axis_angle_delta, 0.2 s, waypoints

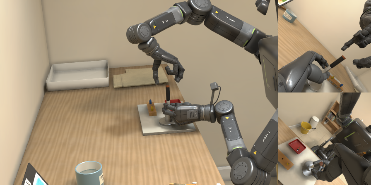R 471 -125 187, 0 0 -100, -96 -27 0, 64, tips 15 7 124, 24 87 125, 7 87 125, -9 40 66, -21 39 60. L 467 -114 83, 55 -83 -9, -83 -55 0, 16, tips 15 -30 124, 24 -61 126, 8 -62 126, -10 -43 56, -22 -42 51. Base. Camera 558 1551 741, 1 -94 -34, -100 1 -6

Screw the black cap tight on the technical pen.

right position: 0.1 -2.3 2.8; rotation: 0.00 0.01 1.00 9.0; gripper: 6.5; thumb: 0.0 0.0 0.0; index: 0.0 0.0 0.0; middle: 0.0 0.0 0.0; ring: 0.0 0.0 0.0; little: 0.0 0.0 0.0
left position: -0.2 0.1 0.0; gripper: 4.3; thumb: 0.0 1.6 0.0; index: 0.0 -1.7 -0.1; middle: -0.1 -1.6 0.0; ring: 0.0 0.2 0.6; little: 0.1 0.2 0.6
base: 0.0 0.0 0.0
